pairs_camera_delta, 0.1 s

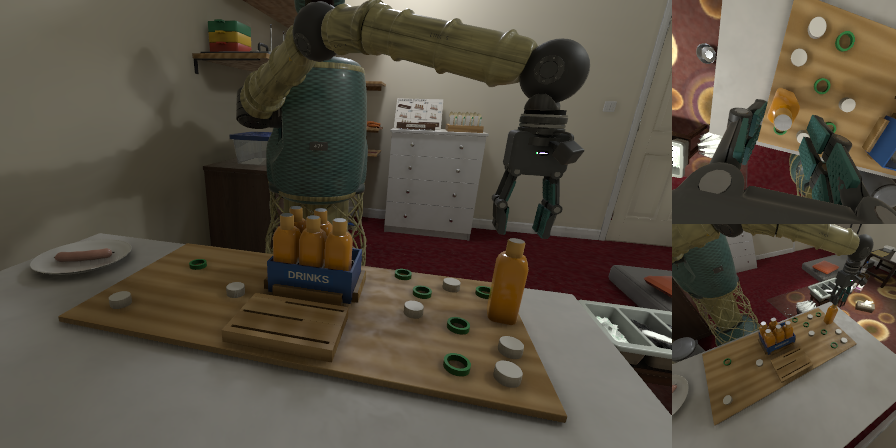R 310 -3 578, -3 95 33, -97 -10 21, 52. Camera 373, 3 -95 -32

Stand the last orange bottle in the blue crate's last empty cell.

position x=+1 y=+1 z=+0 rotation rx=-0.4 ry=+0.0 rz=-0.2 grip=+1
